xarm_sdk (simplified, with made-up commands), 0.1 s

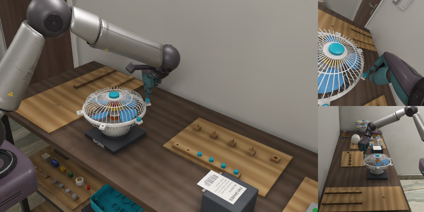R 593 -106 167, 8 12 -99, 54 83 14, 0, tips 15 40 124, 17 51 125, 7 44 72, -10 40 64, -21 39 58. Base. Camera -213 -782 751, 68 52 -52, 63 -78 3
arm.set_servo_cartesian([592.9, -105.7, 166.9, 172.0, 0.1, 146.6])
arm.set_gripper_position(0)
arm.move_thumb(14.7, 39.9, 124.1)
arm.move_index(16.7, 50.6, 125.4)
arm.move_middle(6.5, 43.7, 72.5)
arm.move_ring(-9.9, 40.3, 64.4)
arm.move_little(-21.1, 39.5, 58.3)
base.move(0.0, 0.0, 0.0)

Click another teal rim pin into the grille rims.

arm.set_servo_cartesian([592.9, -105.7, 166.9, 172.0, 0.2, 146.6])
arm.set_gripper_position(5)
arm.move_thumb(15.1, 44.1, 122.6)
arm.move_index(17.8, 45.5, 123.9)
arm.move_middle(6.5, 43.7, 69.0)
arm.move_ring(-10.0, 40.3, 62.0)
arm.move_little(-20.6, 39.4, 56.6)
base.move(0.0, 0.1, 0.0)
